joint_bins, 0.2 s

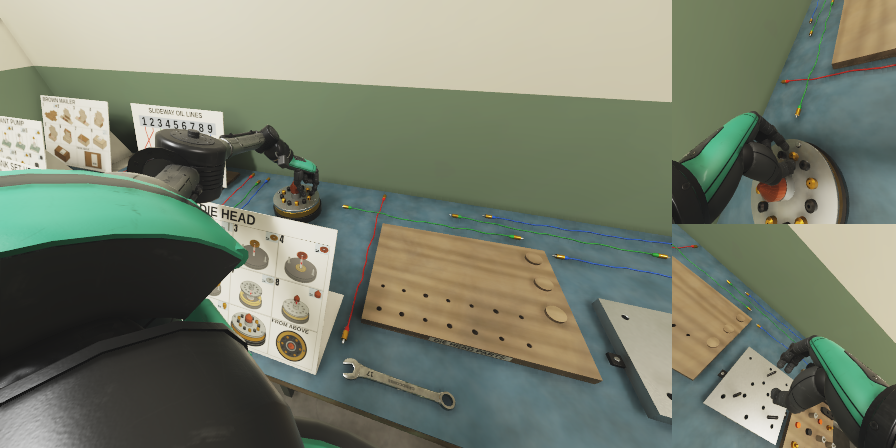R joints 70 47 -40 75 73 -81 -13, 602 -301 307, 1 0 -100, 87 50 1, 31, tips 15 23 124, 24 70 125, 6 70 125, -10 40 66, -21 39 60. L joints 77 63 -100 32 143 -55 -70, 511 612 87, -1 -1 -100, -93 35 0, 8, tips 14 -31 124, 15 -62 126, 6 -45 62, -10 -42 56, -22 -42 51. Torso joints 372. Base. Head 43 40. Camera 72 59 558, 54 52 -66, 69 -73 -2

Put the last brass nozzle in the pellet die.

128 128 128 128 128 128 128 83 128 128 128 128 128 128 128 128 128 128 128 128 128 128 128 137 135 126 141 118 128 138 38 128 129 128 128 126 128 128 129 131 128 129 132 128 129 131 128 128 128 128 128 128
